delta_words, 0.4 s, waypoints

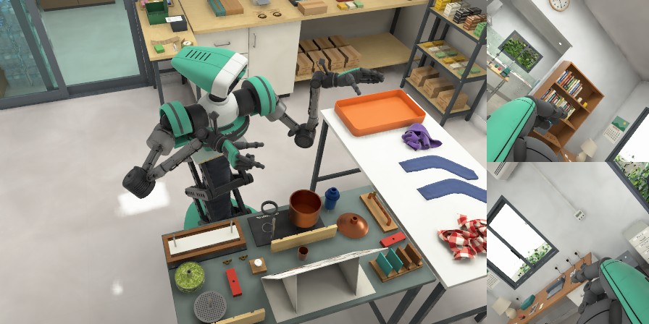R 65 912 945, 100 9 -3, -2 -8 -100, 72, tips 15 -12 123, 15 105 124, 6 43 75, -10 40 69, -21 39 63. L 500 861 1297, 54 -2 -84, -79 33 -52, 96, tips 15 12 123, 21 -106 124, 4 -106 125, -13 -107 122, -28 -104 102. Base. Camera 1466, 0 71 71, 100 -1 0

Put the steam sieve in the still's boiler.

R left 25 down 42 near 29 tipaway 1 cw 6 tipleft 8 close 25t500516502i500478502m500500499r500500497l500501497 L right 0t500500500i500500500m500500500r500500500l500500500
